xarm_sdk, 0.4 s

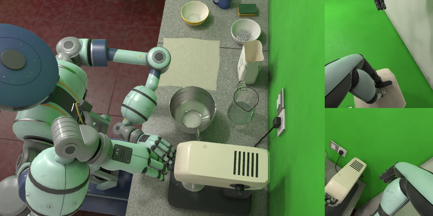R 455 -247 635, 0 0 -100, 100 0 0, 96, tips 15 -12 123, 21 106 124, 4 106 125, -13 107 122. L 495 -137 284, 81 -45 -37, -42 0 -91, 0, tips 16 -40 123, 21 -59 128, 4 -45 123, -12 -50 120. Camera 593 -426 1360, -13 41 -90, 99 15 -7
right.set_servo_cartesian([454.6, -246.7, 635.3, -179.9, 0.1, 89.9])
right.set_gripper_position(850)
right.move_thumb(14.9, -12.0, 123.1)
right.move_index(21.1, 105.6, 124.2)
right.move_middle(3.9, 106.3, 125.3)
right.move_ring(-12.6, 106.7, 121.6)
left.set_servo_cartesian([495.5, -136.5, 283.9, -112.2, -10.7, -114.4])
left.set_gripper_position(0)
left.move_thumb(16.1, -40.2, 122.8)
left.move_index(20.7, -59.0, 127.7)
left.move_middle(3.6, -44.9, 122.7)
left.move_ring(-11.9, -49.9, 120.5)

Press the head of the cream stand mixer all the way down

right.set_servo_cartesian([452.5, -246.6, 636.0, -180.0, 0.1, 89.9])
left.set_servo_cartesian([481.3, -130.3, 289.5, -112.1, -10.7, -114.4])
left.set_gripper_position(316)
left.move_thumb(15.4, -20.3, 124.8)
left.move_index(21.3, -72.5, 124.7)
left.move_middle(4.6, -73.7, 123.1)
left.move_ring(-11.9, -70.4, 121.3)
